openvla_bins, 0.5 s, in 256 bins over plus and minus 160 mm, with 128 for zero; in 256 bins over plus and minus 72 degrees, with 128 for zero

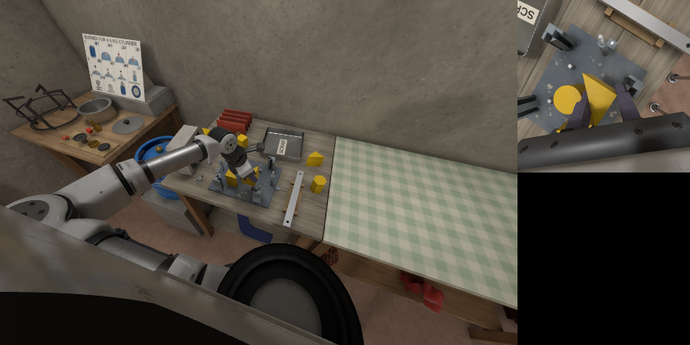R -26 10 669, 34 45 83, 43 71 -56, 37. Base. Camera 1431, 0 -62 -79

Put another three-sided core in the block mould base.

129 137 140 128 128 128 0 128 128 128
